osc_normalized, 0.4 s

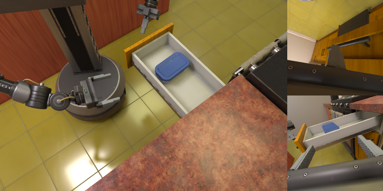R 447 233 855, -22 97 -14, 97 22 1, 110. L 100 413 792, 59 -39 -70, 55 83 0, 0. Camera 863 305 1594, -44 6 -90, 15 99 -1

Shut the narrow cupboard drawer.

[0.001, -0.002, 0.000, 0.000, 0.000, -0.001, -1.00, 0.094, 0.052, -0.194, -0.008, 0.001, 0.068, 0.99]
